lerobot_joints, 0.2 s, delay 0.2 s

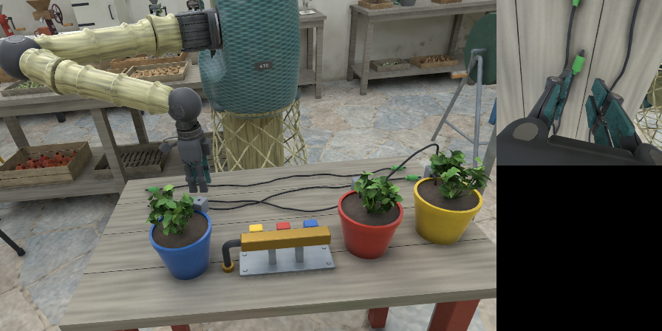R joints 99 67 67 133 -98 -76 172, 527 -276 64, 0 1 -100, -96 28 0, 34. Torso joints 642. Camera 1330 -245 588, -84 12 -52, 19 98 -8
{"j1.pos": 99.0, "j2.pos": 67.0, "j3.pos": 66.6, "j4.pos": 132.7, "j5.pos": -97.6, "j6.pos": -76.1, "j7.pos": 172.3, "grip.pos": 30, "t1.pos": 642.2}

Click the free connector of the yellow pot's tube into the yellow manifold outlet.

{"j1.pos": 99.5, "j2.pos": 68.4, "j3.pos": 66.1, "j4.pos": 132.8, "j5.pos": -98.2, "j6.pos": -76.0, "j7.pos": 173.1, "grip.pos": 30, "t1.pos": 642.4}
